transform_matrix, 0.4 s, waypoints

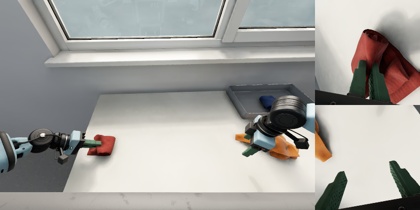R 372 -356 902, 0 0 -100, -87 49 0, 70. L 417 285 809, 24 -71 -66, -22 63 -75, 7. Base. Head 0 48. Camera 156 0 1379, 67 0 -74, 0 -100 0
right matrix: -0.489 -0.873 0.000 0.372 -0.873 0.489 -0.001 -0.356 0.001 0.000 -1.000 0.902; gripper: 0.070
left matrix: -0.946 -0.222 0.235 0.417 -0.324 0.626 -0.709 0.285 0.010 -0.747 -0.664 0.809; gripper: 0.007
base: 0.000 0.000 0.000
head: 0.001 0.837

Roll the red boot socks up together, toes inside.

right matrix: -0.487 -0.873 0.000 0.372 -0.873 0.487 -0.001 -0.356 0.001 0.000 -1.000 0.902
left matrix: -0.939 -0.229 0.256 0.417 -0.343 0.605 -0.718 0.293 0.010 -0.762 -0.647 0.803; gripper: 0.005
head: 0.000 0.836
